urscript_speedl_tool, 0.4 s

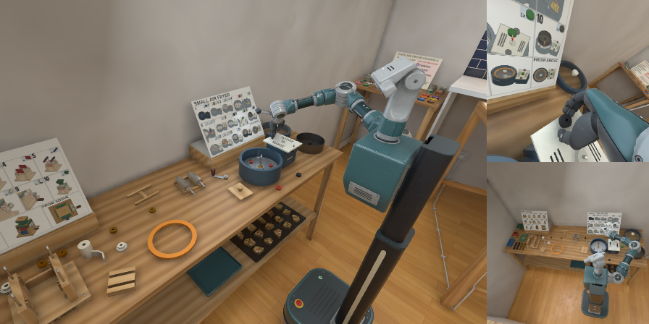R 198 667 1288, 0 100 1, 17 -1 99, 31, tips 15 23 124, 24 70 125, 6 70 125, -10 41 66, -22 40 59. Base. Camera 815, 3 55 83, 100 -5 0

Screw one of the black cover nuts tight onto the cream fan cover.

speedl(in_tool([-0.001, 0.000, -0.002, 0.00, -0.02, -1.83]), a=5)
rq_move(172)
set_thumb([0.000, 0.000, 0.000])
set_index([0.000, 0.000, 0.000])
set_middle([0.000, 0.000, 0.000])
set_ring([0.000, 0.000, 0.000])
set_little([0.000, 0.000, 0.000])
set_base([0.000, 0.000, 0.000])
